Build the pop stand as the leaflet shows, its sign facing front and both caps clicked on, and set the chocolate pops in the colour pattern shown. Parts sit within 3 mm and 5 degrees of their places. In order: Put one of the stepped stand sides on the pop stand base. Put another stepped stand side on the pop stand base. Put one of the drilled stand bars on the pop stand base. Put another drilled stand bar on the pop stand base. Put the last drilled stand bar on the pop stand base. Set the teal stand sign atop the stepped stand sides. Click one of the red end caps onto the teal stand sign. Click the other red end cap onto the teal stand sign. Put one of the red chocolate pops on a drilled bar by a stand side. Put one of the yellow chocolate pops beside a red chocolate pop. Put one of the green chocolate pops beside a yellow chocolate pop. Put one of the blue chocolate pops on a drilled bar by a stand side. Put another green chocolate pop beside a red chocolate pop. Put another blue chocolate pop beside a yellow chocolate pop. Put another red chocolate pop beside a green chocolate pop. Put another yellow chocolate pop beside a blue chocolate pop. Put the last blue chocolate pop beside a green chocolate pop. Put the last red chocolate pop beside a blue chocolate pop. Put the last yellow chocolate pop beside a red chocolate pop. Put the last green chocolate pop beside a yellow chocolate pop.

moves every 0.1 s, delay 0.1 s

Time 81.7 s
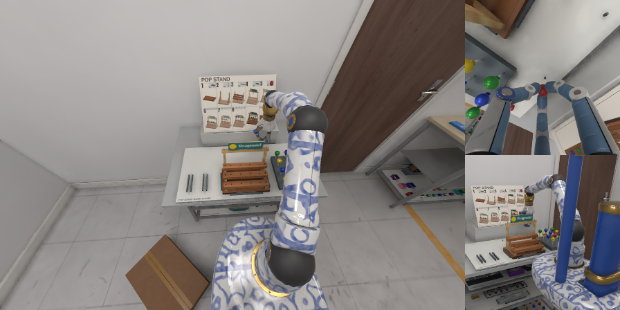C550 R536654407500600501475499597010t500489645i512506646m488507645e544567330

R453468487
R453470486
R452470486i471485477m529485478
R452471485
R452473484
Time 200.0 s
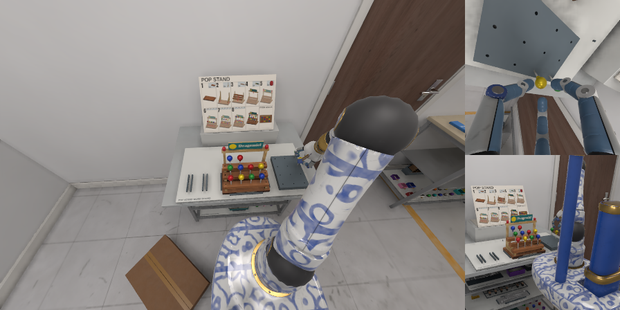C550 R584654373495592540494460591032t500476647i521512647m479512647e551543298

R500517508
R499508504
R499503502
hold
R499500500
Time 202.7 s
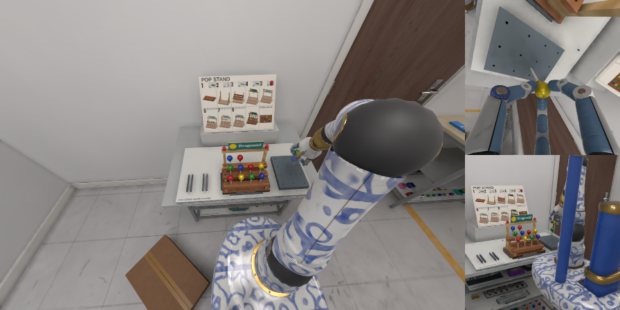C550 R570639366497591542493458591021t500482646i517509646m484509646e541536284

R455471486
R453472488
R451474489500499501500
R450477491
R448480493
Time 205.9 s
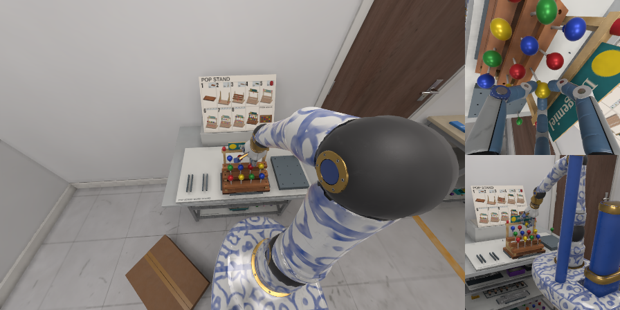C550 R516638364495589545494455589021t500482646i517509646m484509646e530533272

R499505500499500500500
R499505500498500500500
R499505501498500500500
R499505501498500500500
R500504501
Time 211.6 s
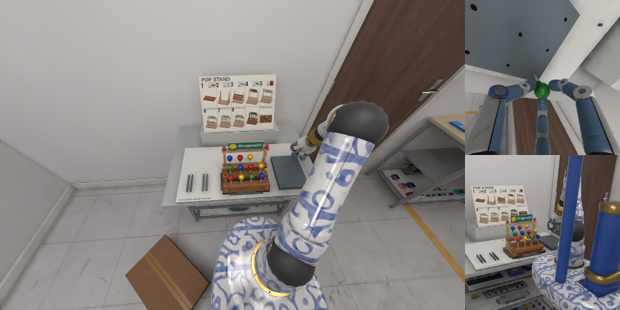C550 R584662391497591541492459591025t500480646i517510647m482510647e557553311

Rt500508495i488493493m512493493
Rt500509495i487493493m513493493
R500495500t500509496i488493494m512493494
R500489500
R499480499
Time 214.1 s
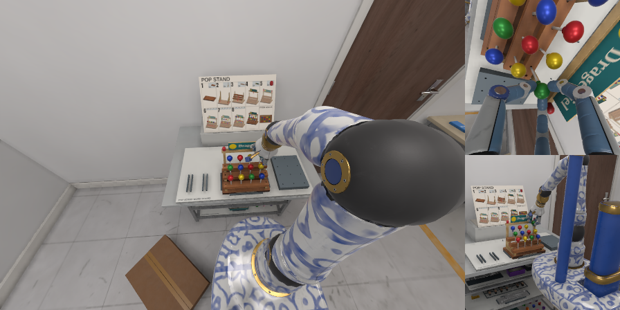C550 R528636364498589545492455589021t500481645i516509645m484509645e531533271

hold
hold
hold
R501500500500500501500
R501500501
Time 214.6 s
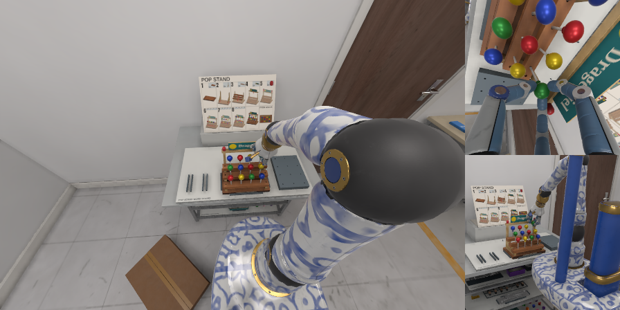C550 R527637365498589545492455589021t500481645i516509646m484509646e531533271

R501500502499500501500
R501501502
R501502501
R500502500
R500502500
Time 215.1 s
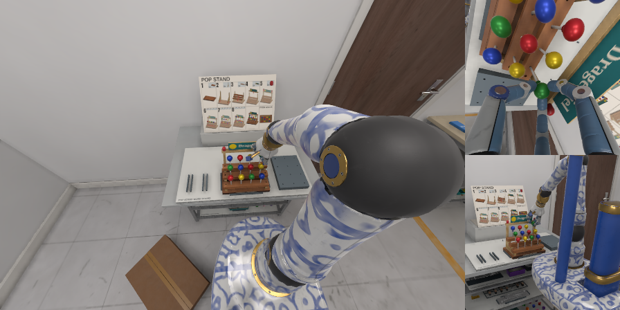C550 R528637365497590544492456589021t500481645i516509646m484509646e531533272

hold
R500501500
R500501500
R500501500
R500501500
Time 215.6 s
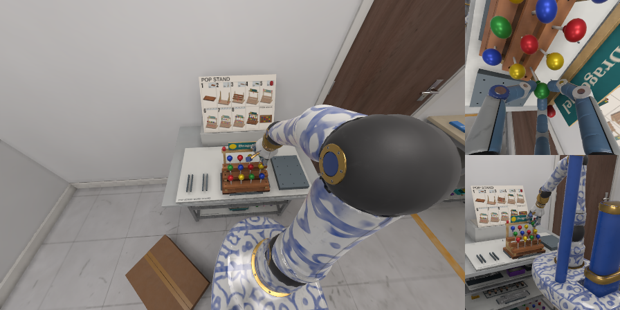C550 R528638365497590544492456589021t500481645i516509646m484509646e531533273

R500502500
R499504500499500500500
R499505500498500500500
R499505500498500500500
R499505501498500500500
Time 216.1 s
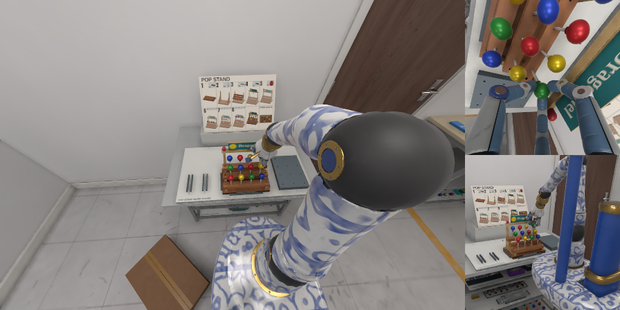C550 R528640365497590543492457590021t500481645i516509646m484509646e532533274

R499505501
R499504501499500500500
R500502500
R500500500
hold
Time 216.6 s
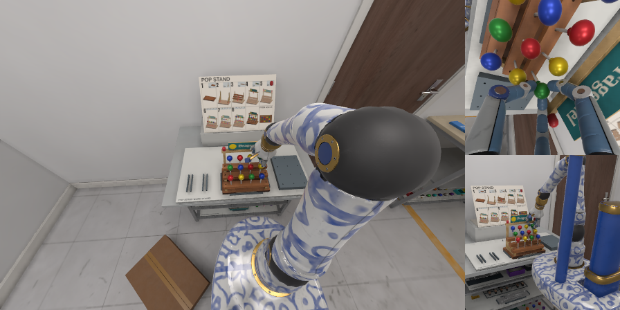C550 R527642366497591541492459591021t500481645i516509646m484509646e532534277

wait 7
R500500499t500505498i494496497m506496497
Rt500501500i499500500m501500500
Rt500499500i501500500m499500500
hold
hold
hold
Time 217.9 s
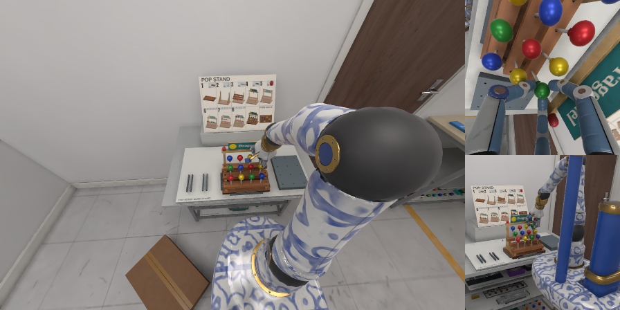C550 R527642365497591541492459591025t500479646i517509646m483510646e532534276

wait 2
Rt500498500i501501500m498501500
R500499500i502501500
R500495498
R500490496i502501500m498501500
R502482492
R505476490498500500500i501501500
R519475491494500500500t500499500i501501500m499501500
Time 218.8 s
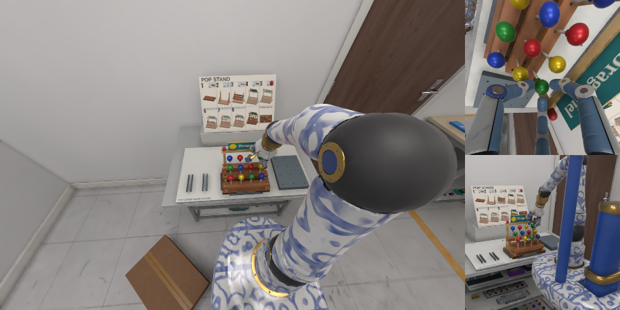C550 R528638364497591541492459591030t500477646i520511646m480511646e531533272

R533478494490500500500
R546484498486500499500t500499501
R553489501484500499500
R556493503483500499500
R556496503483500499500
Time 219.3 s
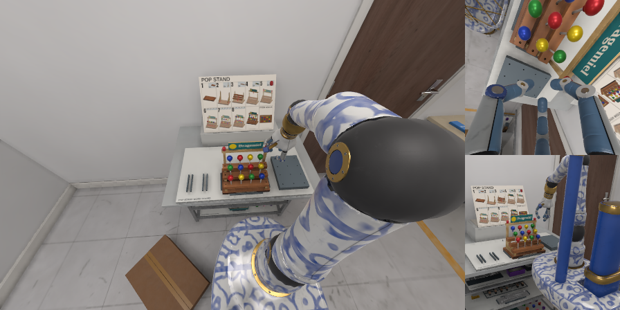C550 R545628361498597524492476597032t500476647i521512646m479512646e533533273

R550498503485500498500
R542499504489500498500
R529500502493500499500
R518500501
R508500501499500499500
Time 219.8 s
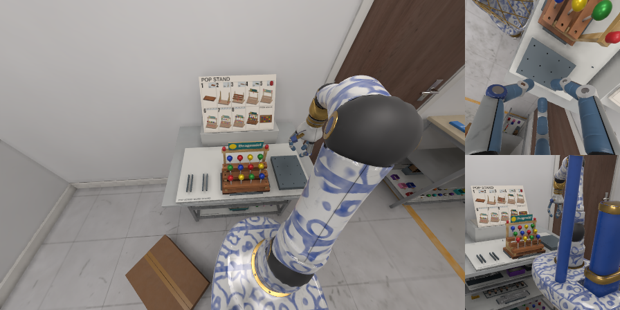C550 R568626362499600501491498600032t500476647i521512646m479512646e541537289

hold
hold
hold
hold
hold
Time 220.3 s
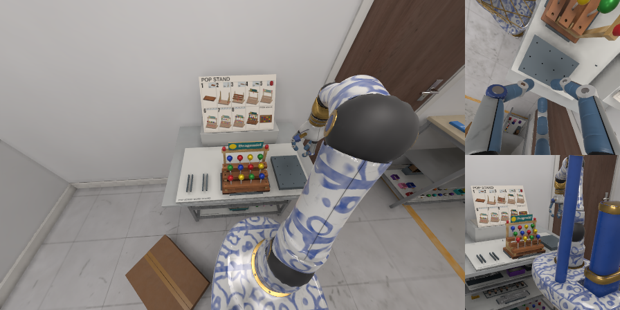C550 R570626362500600501491499600032t500476647i521512646m479512646e541538290

hold
hold
hold
hold
hold
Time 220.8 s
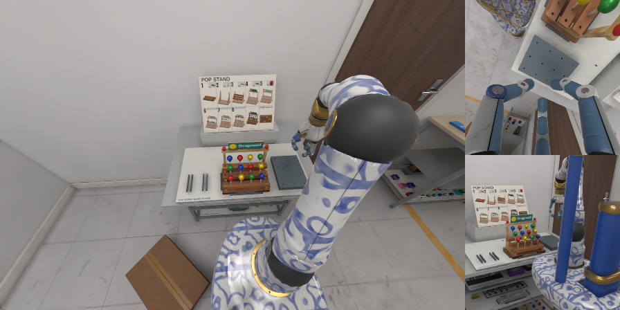C550 R570626362500600501491499600032t500476647i521512646m479512646e541538290

done
